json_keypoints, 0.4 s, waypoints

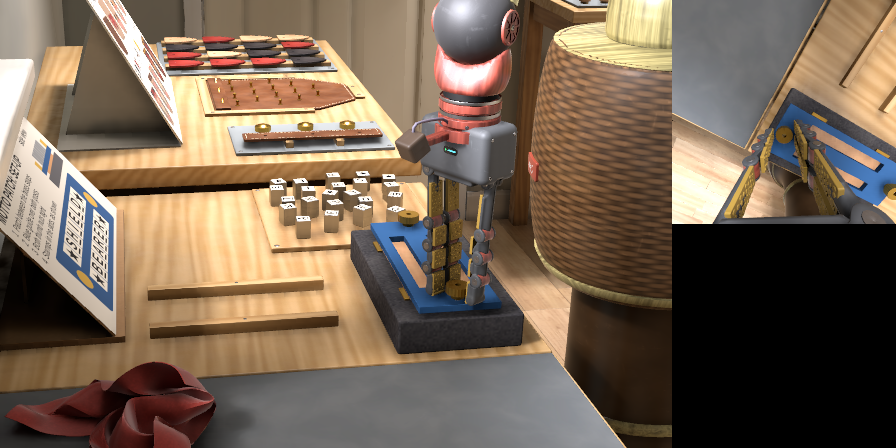R 365 453 67, 0 0 -100, 66 -75 0, 33. Camera 527 1555 555, -2 -93 -36, -100 2 1
{"arm": {"points": [364.7, 453.4, 187.1, 347.3, 472.7, 67.0, 382.1, 433.0, 67.2]}}

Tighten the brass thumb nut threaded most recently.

{"arm": {"points": [364.7, 453.7, 187.1, 351.8, 467.6, 67.0, 377.5, 438.4, 67.2]}}
